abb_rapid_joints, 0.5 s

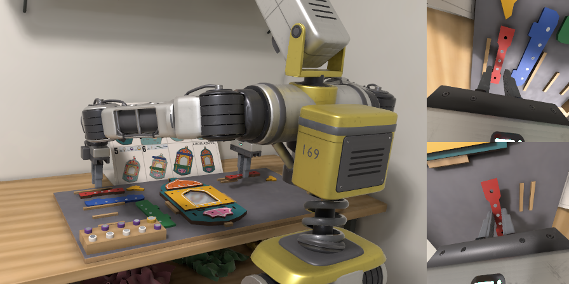R joints 93 33 -112 90 -87 70 -39, 478 -153 67, 0 0 -100, 99 10 0, 17. L joints 76 36 -82 52 81 -83 106, 574 324 60, -1 1 -100, -100 0 1, 25. Torso joints 433. Base. Camera -610 630 509, 83 -50 -25, -50 -86 7
T_ROB_R: MoveAbsJ [93.0,32.6,-111.6,89.9,-87.5,70.0,-39.4], vmax, fine, tool0;
T_ROB_R: g_MoveTo 16.8;
T_ROB_L: MoveAbsJ [75.8,36.0,-81.9,51.9,81.0,-83.1,105.5], vmax, fine, tool0;
T_ROB_L: g_MoveTo 25.4;
Set_torso [433.2];
Set_base [0.0,0.0,0.0];

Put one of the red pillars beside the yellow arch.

T_ROB_R: MoveAbsJ [93.7,25.3,-110.7,93.7,-87.5,70.8,-68.0], vmax, fine, tool0;
T_ROB_R: g_MoveTo 0.1;
T_ROB_L: MoveAbsJ [75.9,36.0,-81.9,52.0,81.0,-83.2,105.6], vmax, fine, tool0;
Set_torso [432.2];
Set_base [-0.2,0.0,0.0];
